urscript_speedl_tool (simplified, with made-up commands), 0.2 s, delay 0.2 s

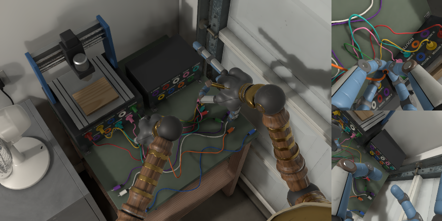R 117 1096 733, -47 63 62, 78 -2 62, 32, tips 0 -26 163, 146 0 158, 0 26 163, -144 0 159. L -115 1345 669, -34 87 35, -86 -13 -50, 8, tips 0 9 178, 11 -1 178, 1 -18 178, -14 1 178. Base. Camera 2301, -3 87 50, 100 3 0

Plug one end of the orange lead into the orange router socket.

right: speedl(in_tool([0.000, 0.000, 0.000, 0.00, 0.00, 0.00]), a=5)
right: rq_move(213)
right: set_thumb([0.000, 0.000, 0.000])
right: set_index([0.000, 0.000, 0.000])
right: set_middle([0.000, 0.000, 0.000])
right: set_ring([0.000, 0.000, 0.000])
left: speedl(in_tool([-0.010, 0.068, 0.113, -0.33, -0.84, 0.63]), a=5)
left: rq_move(255)
left: set_thumb([0.000, 0.000, 0.000])
left: set_index([0.000, 0.000, 0.000])
left: set_middle([0.000, 0.000, 0.000])
left: set_ring([0.000, 0.000, 0.000])
set_base([0.000, 0.000, 0.00])
